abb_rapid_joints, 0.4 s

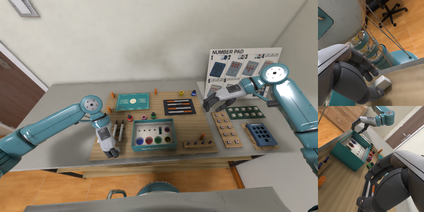R joints 33 49 -13 101 99 -89 -59, 433 -266 951, 1 20 -98, 8 98 20, 36, tips 15 21 124, 24 72 125, 7 72 126. L joints 50 45 -61 109 95 -99 -95, 315 188 849, 0 0 -100, 90 44 0, 24, tips 15 -27 125, 24 -66 125, 6 -66 125. Torso joints 302. Base. Camera 146 -5 1352, 62 -4 -78, -6 -100 0
T_ROB_R: MoveAbsJ [33.2,49.4,-12.8,100.6,99.5,-89.4,-59.0], vmax, fine, tool0;
T_ROB_R: g_MoveTo 36.1;
T_ROB_R: Set_thumb [15.3,21.2,124.0];
T_ROB_R: Set_index [24.0,72.0,125.3];
T_ROB_R: Set_middle [6.6,72.5,125.5];
T_ROB_L: MoveAbsJ [50.5,44.5,-60.5,108.8,95.2,-98.6,-95.0], vmax, fine, tool0;
T_ROB_L: g_MoveTo 23.8;
T_ROB_L: Set_thumb [15.1,-27.4,124.6];
T_ROB_L: Set_index [24.0,-66.2,125.2];
T_ROB_L: Set_middle [6.1,-66.0,125.3];
Set_torso [302.5];
Set_base [0.0,0.0,0.0];

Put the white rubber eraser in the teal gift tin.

T_ROB_R: g_MoveTo 36.3;
T_ROB_R: Set_thumb [15.5,21.0,124.0];
T_ROB_R: Set_index [24.0,72.2,125.4];
T_ROB_R: Set_middle [6.5,71.9,125.6];
T_ROB_L: MoveAbsJ [49.8,44.4,-60.9,108.3,94.2,-97.9,-95.8], vmax, fine, tool0;
T_ROB_L: g_MoveTo 18.0;
T_ROB_L: Set_thumb [15.1,-31.9,124.6];
T_ROB_L: Set_index [24.0,-62.7,125.2];
T_ROB_L: Set_middle [6.1,-62.0,125.3];
